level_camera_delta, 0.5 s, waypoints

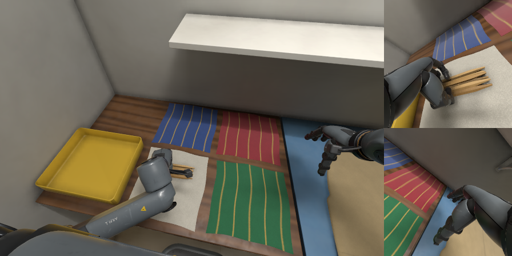R 370 441 268, 0 100 0, 21 0 98, 96, tips 17 -13 122, 29 106 123, 6 107 125, -18 107 121. L -90 606 300, 2 100 1, 13 0 -99, 10, tips 17 -28 107, 26 -65 109, 6 -43 74, -13 -40 66. Base. Head 11 50. Camera 627, 0 77 64, 100 0 0

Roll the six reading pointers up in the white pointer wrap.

Rt500500500 L497465503499507500500t500500500i500500500m500500500r500500500
